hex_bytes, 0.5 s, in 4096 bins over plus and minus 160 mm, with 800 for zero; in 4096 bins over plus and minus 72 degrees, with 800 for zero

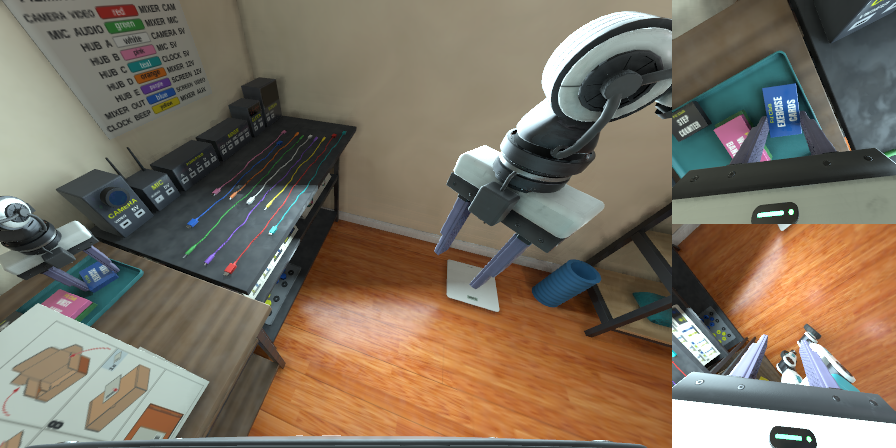R 199 302 199, 0 100 1, 50 0 -87, 60. L -635 534 306, -11 99 8, 60 0 80, 57. Base. Head 0 47. Camera 1356, 0 73 68, 100 0 0

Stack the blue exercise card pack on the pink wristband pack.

80080080080080080087A8528035BE8018007FBA14800800800800800
